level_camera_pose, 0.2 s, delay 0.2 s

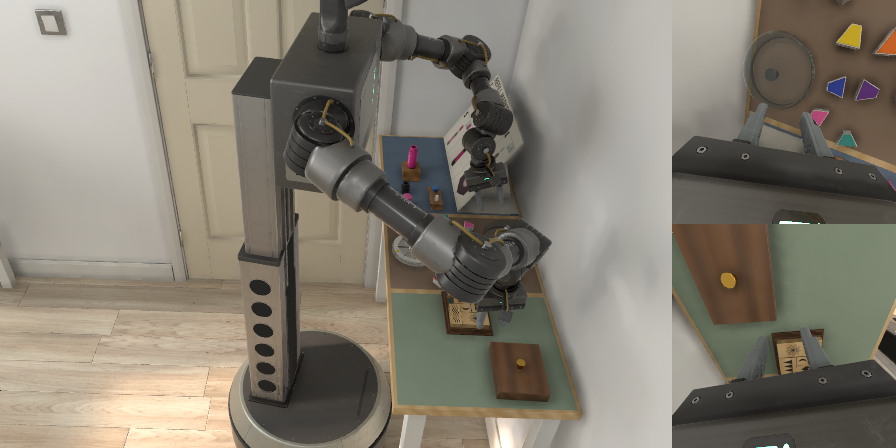R 401 1179 1034, -1 100 8, -99 0 -11, 46. L 482 1172 1479, 33 94 -8, -94 33 1, 47. Base. Camera 1285, 2 65 76, 100 -3 0
R600795509499600508401500489046 L620793620533594492406533501047 B500500500

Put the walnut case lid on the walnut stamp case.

R605794504504599517402500519046
